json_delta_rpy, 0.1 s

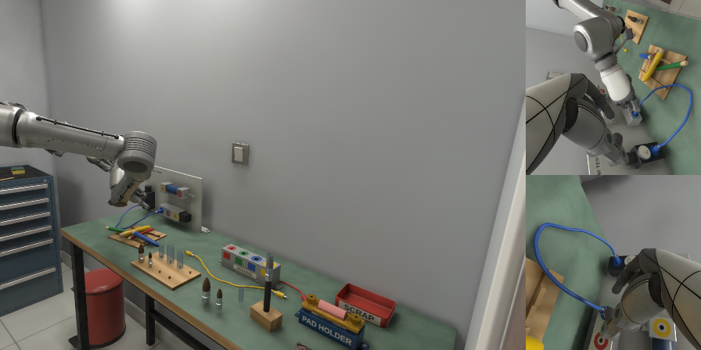R 666 -65 98, 65 -17 -74, 26 96 1, 13, tips 16 30 122, 18 72 124, 7 47 80, -11 43 71. L 582 79 244, 64 3 -77, -4 100 0, 13, tips 16 -29 122, 18 -71 123, 7 -47 80, -10 -44 71. Base. Camera -74 -1258 567, 78 58 -22, 61 -79 6

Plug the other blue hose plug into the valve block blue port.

{"right": {"position": {"x": -14.9, "y": -0.3, "z": -1.6}, "rotation": {"roll": 0.5, "pitch": 0.5, "yaw": -3.7}}}
